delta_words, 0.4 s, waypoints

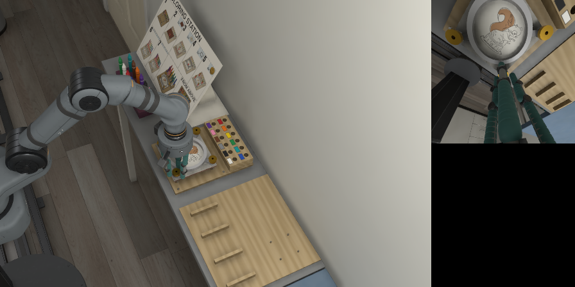R -67 1375 897, 0 100 -1, 94 0 35, 33. Base. Camera 2295, 3 81 59, 100 -4 0

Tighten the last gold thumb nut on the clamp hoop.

R right 1 cw 7 close 33
